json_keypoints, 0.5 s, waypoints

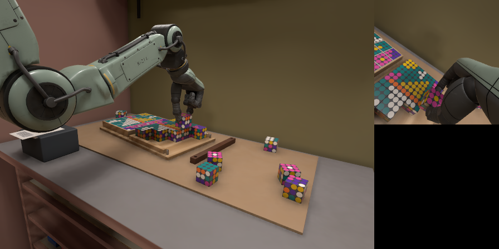R 637 -189 112, 0 1 -100, 93 -36 0, 21, tips 20 29 148, 20 82 150, 8 55 76, -13 51 68. Base. Camera -70 -377 296, 93 23 -28, 25 -97 4
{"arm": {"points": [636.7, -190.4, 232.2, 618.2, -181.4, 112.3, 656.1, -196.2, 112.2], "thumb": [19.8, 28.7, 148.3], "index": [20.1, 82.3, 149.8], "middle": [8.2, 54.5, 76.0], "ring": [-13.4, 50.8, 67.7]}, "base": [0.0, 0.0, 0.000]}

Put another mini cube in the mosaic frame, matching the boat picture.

{"arm": {"points": [633.4, -202.7, 224.5, 621.6, -197.0, 104.5, 644.5, -208.4, 104.4], "thumb": [20.7, 41.3, 145.5], "index": [21.9, 69.6, 146.9], "middle": [8.3, 54.6, 76.0], "ring": [-13.3, 50.1, 68.3]}}
